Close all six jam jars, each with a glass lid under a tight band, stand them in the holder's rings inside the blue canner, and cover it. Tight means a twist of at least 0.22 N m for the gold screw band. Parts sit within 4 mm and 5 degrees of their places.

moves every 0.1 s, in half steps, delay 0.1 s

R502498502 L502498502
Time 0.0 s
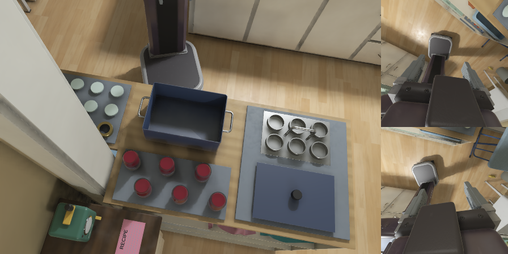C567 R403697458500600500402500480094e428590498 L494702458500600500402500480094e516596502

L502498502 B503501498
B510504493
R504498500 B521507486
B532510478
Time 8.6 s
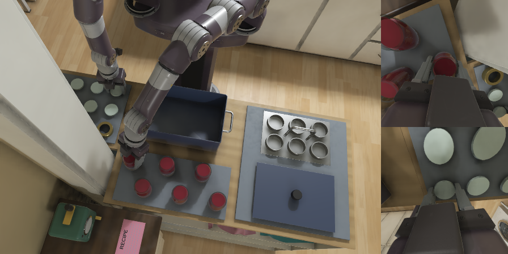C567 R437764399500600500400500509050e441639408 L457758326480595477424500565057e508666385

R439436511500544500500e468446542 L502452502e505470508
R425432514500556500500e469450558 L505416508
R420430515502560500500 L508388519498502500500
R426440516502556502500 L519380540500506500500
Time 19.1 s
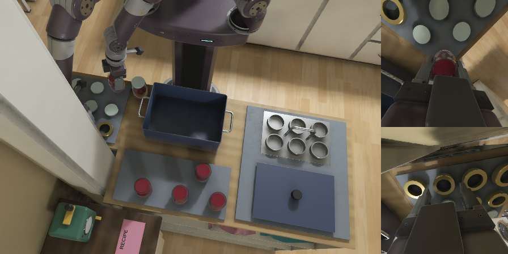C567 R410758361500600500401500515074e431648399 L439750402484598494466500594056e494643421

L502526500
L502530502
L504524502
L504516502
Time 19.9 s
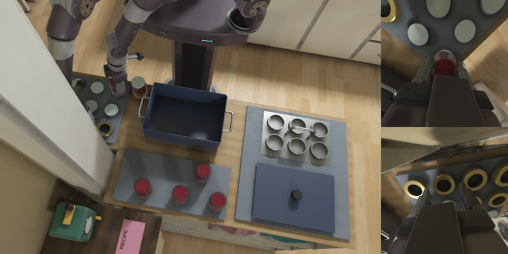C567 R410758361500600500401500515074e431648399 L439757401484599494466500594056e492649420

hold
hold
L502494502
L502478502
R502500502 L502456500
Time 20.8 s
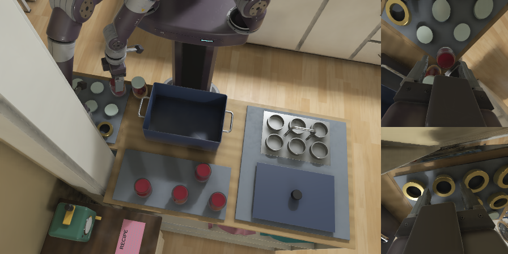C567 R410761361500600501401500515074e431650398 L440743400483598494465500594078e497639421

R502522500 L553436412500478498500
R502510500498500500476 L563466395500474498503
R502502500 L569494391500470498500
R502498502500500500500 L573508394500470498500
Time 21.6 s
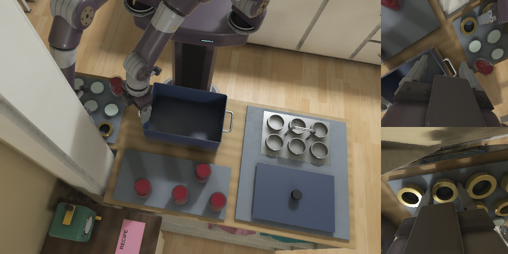C567 R410766361500600500401500515059e430654397 L465732359487599489432499574081e514633403

R502480502 L601518416498470498500
R506462502500496500500 L603518420498470498500
R520436506500478500500 L605518422498470500500
R537418509500456500500 L609518425498470500500
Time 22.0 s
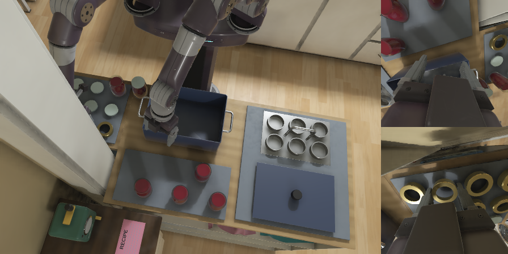C567 R410762361500600500401500514059e431651398 L486736340490599486418499557084e523636393

R561428515500428500500 L610518429498470498500
R577446520502406500500 L606516433498472498500
R582466523502398500500 L593516444498476500500
R580482527502396498500 L576512456498480500500
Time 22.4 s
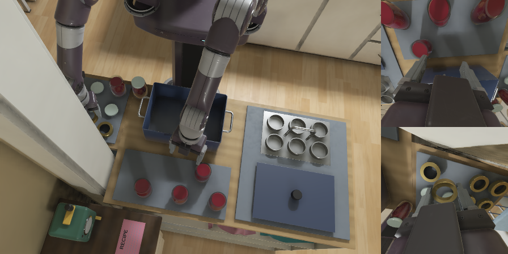C567 R422748363499600499407499464059e440637403 L508740324493599484408500538084e533641383

R573488534502396498500 L555508468498486498500
R569488542500394498500 L538504479498490498500
R562488549500394498500 L519502492
R558488555502396500500
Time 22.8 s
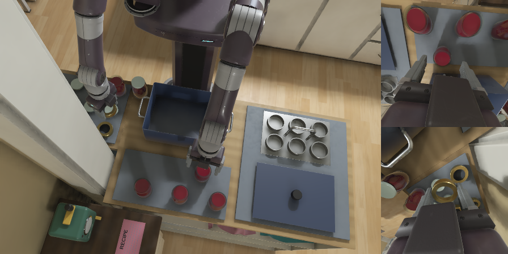C567 R438745370499600499459499409059e449630407 L520742316495599484404500528084e539644379

R555488561502396500500
R551490564502396498500
R548490568500396498500
R544488570500396498500
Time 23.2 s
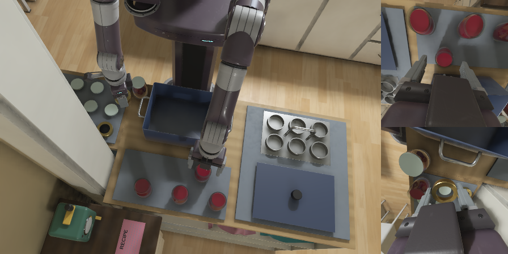C567 R451742383499600500544500410059e457623415 L521742315495598483404500527084e539645379

R540488570502402498500e522476526 L502498502e500504498
R535490563502412500500 Le499502494
R526494548500432500500
R517496534502454498500
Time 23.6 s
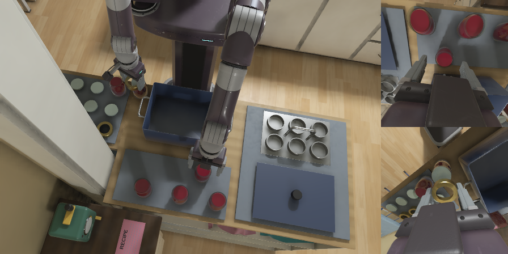C567 R458741396499600499588500453059e461619420 L521742315496598483404500527084e539645379

R509496517502478498500
R503498508
hold
hold
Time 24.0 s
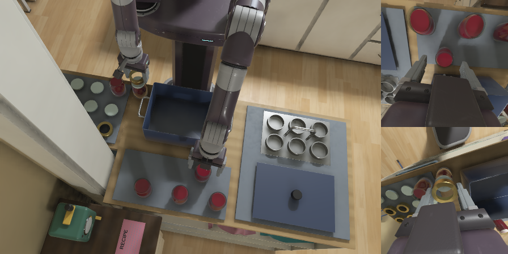C567 R461740400500600500596500473059e462618422 L521742315496598483404500527084e539645379

hold
hold
hold
L500498502
R500500502
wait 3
R498512504
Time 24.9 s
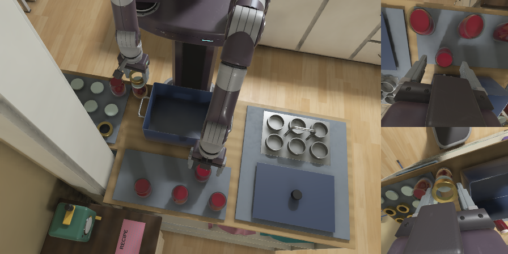C567 R461740400500600500596500472059e462618422 L521742315496598483404500527084e539645379

R498524504
R498526502
R500520502 L500498502
R500516504
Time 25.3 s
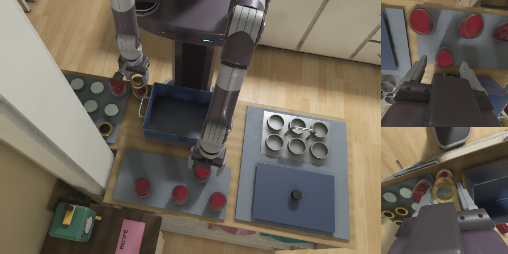C567 R460745400500600500596500472059e462621418 L521742315496598483404500527084e539645379

R502512502
hold
R500500502
hold
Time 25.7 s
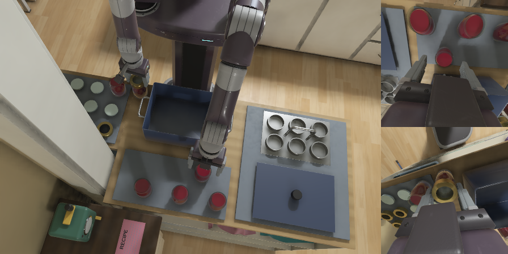C567 R460748400500600500596500472059e462623415 L521742315496598483404500527084e539644379

hold
R502508502
R502514502500508500500
R500510502498548500500
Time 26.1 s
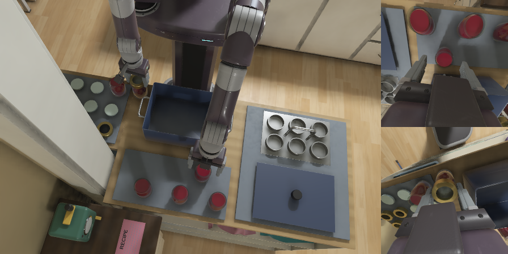C567 R460748400500600500596500472059e461624415 L521742315496598483404500527084e539644379

R500510502500594502500e501508492
R500504502500616502500e502506496
R502504502500620500500 L500498502
R502504502500620500500
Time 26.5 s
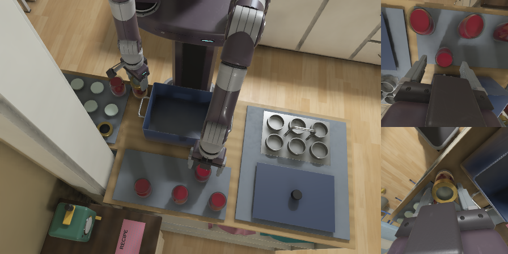C567 R460749400500600500565500424059e462625414 L521742315496598483404500527084e539645379

R502504502500618500500e500504496
R500504502500620500500
R500504502500620500500e500506502 Le500500500
R500504500500620502500
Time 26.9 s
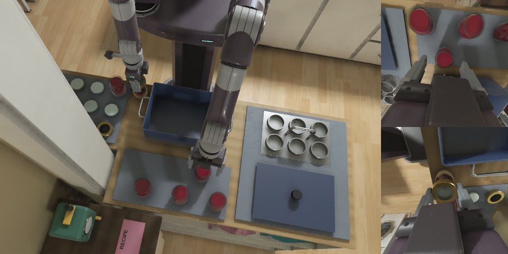C567 R460750400500600500481500402059e461625414 L521742315496598483404500527084e539645379

R500504500500620502500
R500504500500620500500
R500504500500622500500
R500504500500620500500
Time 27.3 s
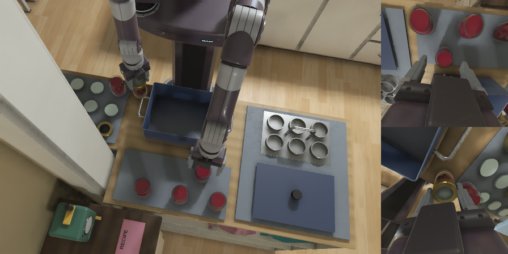C567 R460750400500600500412500453059e462625414 L521742315496598483404500527084e539645379

R498504500500620502500e498506500 Le500498500
R498504502500620502500
R498504502500620502500 L500502502
R498504502500620500500 L498512504
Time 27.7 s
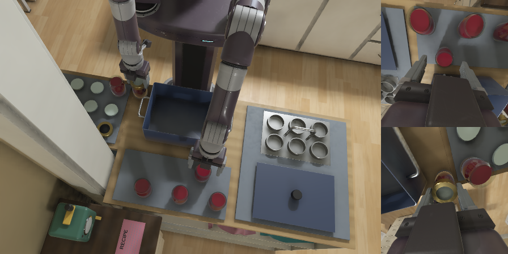C567 R460750400500600500408500540059e461625415 L521742315495598483404500527084e539645379

R498504502500620500500 L498528504
R498504502500620502500 L500542506
R498504502500620502500 L500550504
R498504504500620500500 L500548504
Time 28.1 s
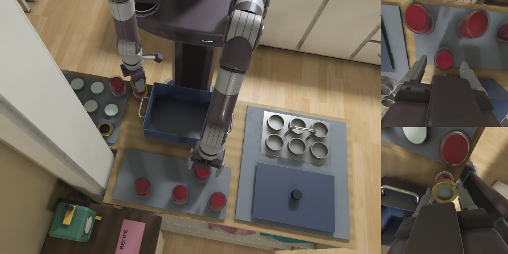C567 R460750400501600500474500596059e461625414 L521748316496598483404500527084e539648377

R498504504500622500500e498504496 L500540504e499516494
R498504504502620500500 L500522504e497514492
R498504504502612500510e499502488 L500510504500500500465
R498504504500568500500
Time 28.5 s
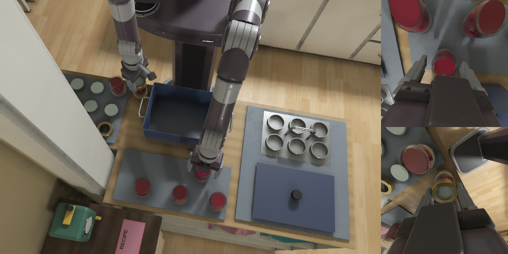C567 R460750400501600500560500580059e461625413 L521757316496598483404500527084e538653375

R500502504500526500500
hold
R502498502500490500500
R500496502500450500500
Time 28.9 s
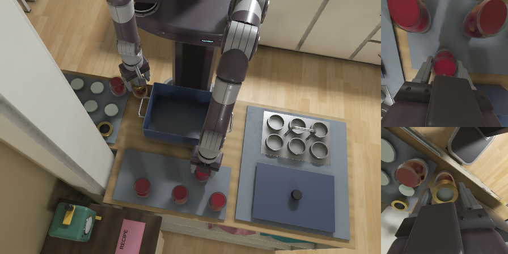C567 R460751400501600500582499558069e461626413 L521757316496598483404500527057e538653375

R500496502500406500500 L500498502500500500490
R500496502500386500500
R502494502500380500500 L498496502
R502490500500380500500e501492510 L494482501
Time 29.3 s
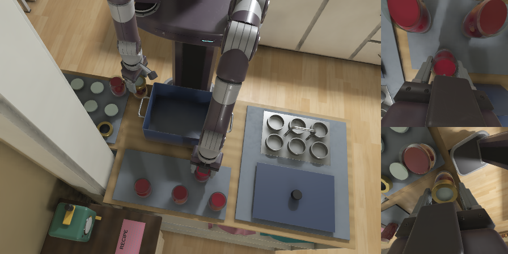C567 R460751400500600500536500593069e461625413 L521757316496598483404500527057e538653374

R500484500500382500500e501490516 L486462503500502500500
R500482502500382498500e501488516 L455446506500510500500
R500482504500382498500 L423436512500516502500
R498484502500382500500 L400436516500520500500
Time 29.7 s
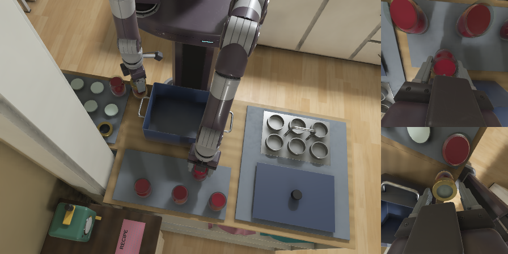C567 R460748400500600500449500586069e462623416 L516751316495599484405500530057e536650377

R500484502500384500500 L394438523500522500500
R500490502500382500500 L398438540498524502500
R502496502500380500470 L407438560500524502500
R502498502500382500500 L425440580500522500500
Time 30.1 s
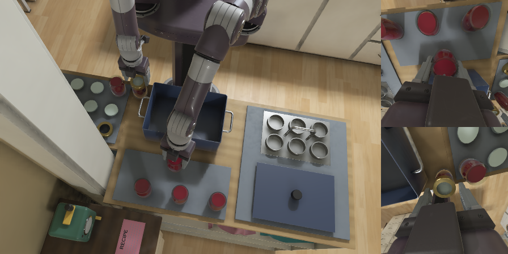C567 R460745400500600500401500513069e462621419 L494738322492598484411500545057e526644383

R502498502500382500500 L440442591500522500500
R502498504500382500500 L456454589502520502500
R502500502500382500500 L468468576502516500500
R502500500500382500500 L480486550502512500500
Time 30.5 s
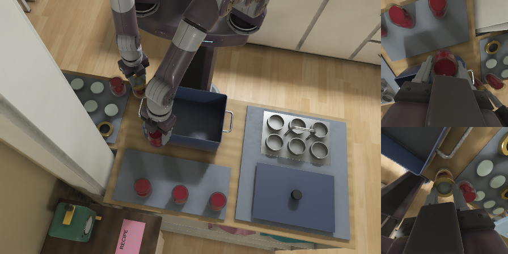C567 R460745400500600500428500431039e462621419 L481727340490598485419500559057e522633396

R500500500500382500500 L488502529
R500500502500382500500 L495504514500502500500
R502502502498390500500
R502502502498430500500
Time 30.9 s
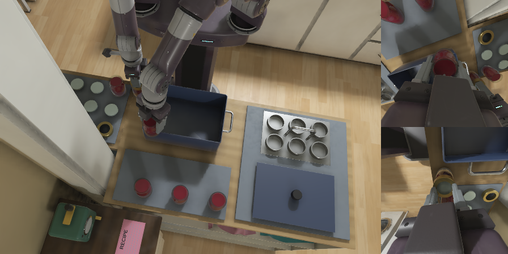C567 R460745400500600501509501400039e462621418 L477726348489599487423500563057e520631399

hold
R502498502
R502498502500500500500
hold
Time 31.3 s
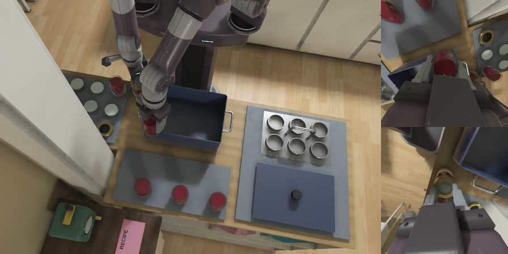C567 R460745400500600500539500408039e462621418 L477726348489599487423500563057e520630400

hold
R502504502
R502510502500510500500
R502508502500550500500
R502510502500594500500
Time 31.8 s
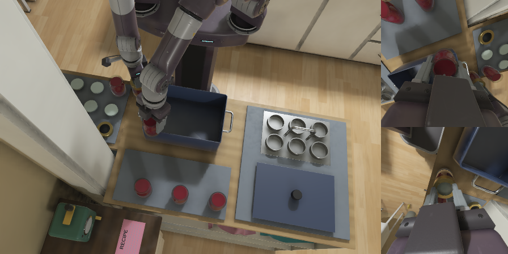C567 R460746400500600500536500407039e462622417 L477726348489599487423500563057e520630399

R502510502500616500500
R502512502500620500500
R502512502500622500500e500512496 Le500496500
R500512500500620500500
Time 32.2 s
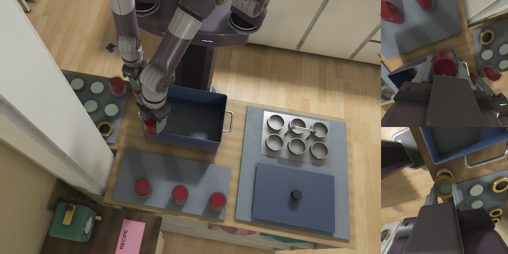C567 R460746400500600500460500408039e462622417 L477726348489598487423500563057e520631399

R500514500500620500500
R500514500500620500500
R500514500500622500500
R500514500500622500500
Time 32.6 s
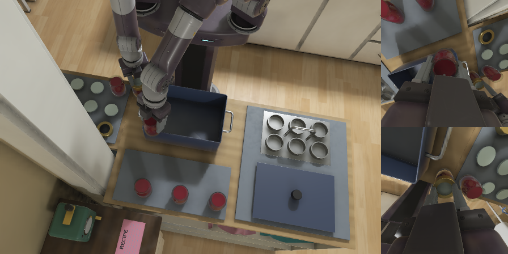C567 R460746400500600500404500473039e462623417 L478726348489598486423500563057e520630399

R498516502500620500500
R498516502500620500500
R498516502502620500500
R498516502502614500500e499514490 Le500496500
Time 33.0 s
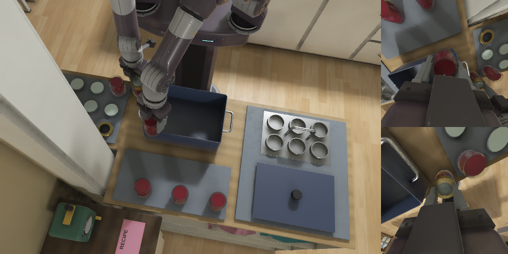C567 R460747400500600500419500559039e462623417 L478726348489598486423500563057e520630399

R498516502500570500500
R498516504500526500500
hold
hold
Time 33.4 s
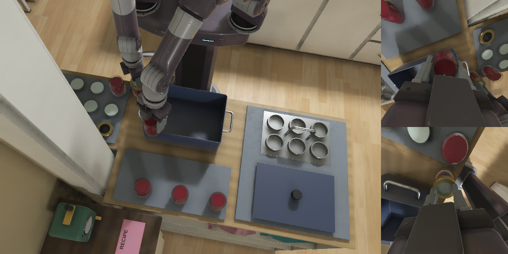C567 R461747400500600500461500592039e462623417 L478726348489598486423500563057e520630399

R498518504500550500500
R498520504500600500500
R498522504502616500500
R498522504502620500500e498516480
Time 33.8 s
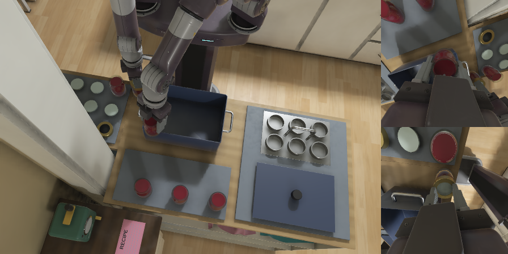C567 R460747400500600500496500600039e461623417 L478726348489598486423500563057e520630399

R498522504500622500500e499516484
R498522504500620500500e500514482
R498520504500618500500e498516480
R500520504500612500500e500516482
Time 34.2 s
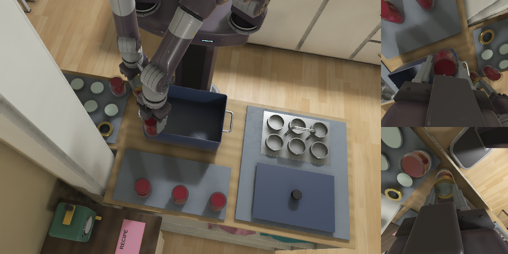C567 R460747399500600499575500566039e461623416 L478726348489598486423500563057e520630399

R500520504500574500500
R500520504500534500500
hold
hold
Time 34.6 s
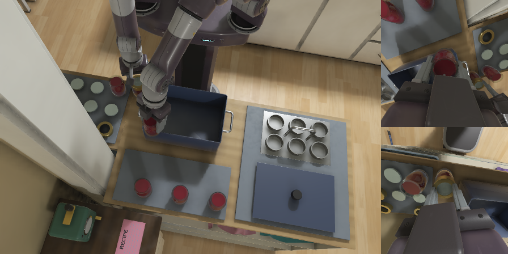C567 R460747400500600499599500516039e461623416 L477726348489598486423500563057e520630399

R500502504
R496486500502496500506
R481472486500460500500
R466468473500424500506
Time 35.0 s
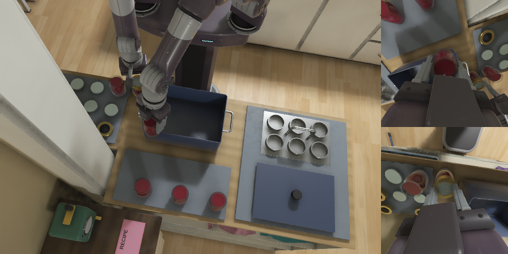C567 R460746399500600500599500516045e461622417 L477726348489599487423500563057e520630399

R457480466500402500500
R453494462500396500506
R451500460500394500500
R451500458500394500506
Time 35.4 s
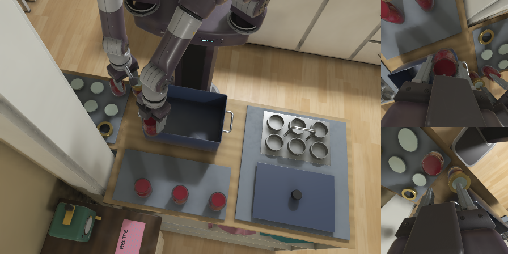C567 R451742392501600500567499574057e456621418 L477726348489598486423500563057e520630399

R451500460498392500500
R453502462498394502505
R455518466498400502500
R460538469500408500500
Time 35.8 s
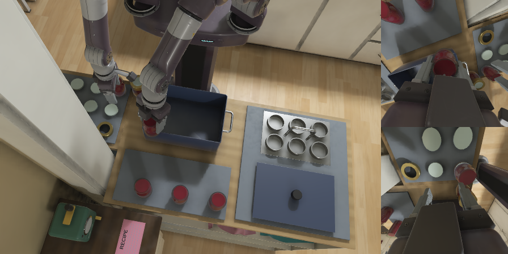C567 R440742383501600500494500600068e450624414 L477726348489599487423500563057e520630399

R476558480500442500500
R493568493498478502500
R502556502
R504534504
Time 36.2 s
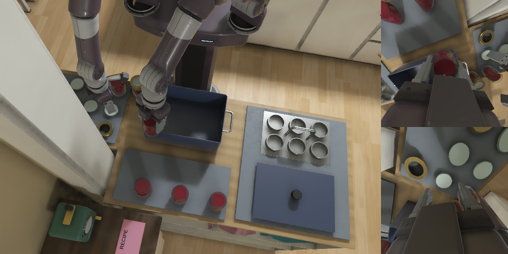C567 R433754378501600501451500587068e444634406 L477726348489599487423500563057e520630399

R504514504
hold
hold
hold
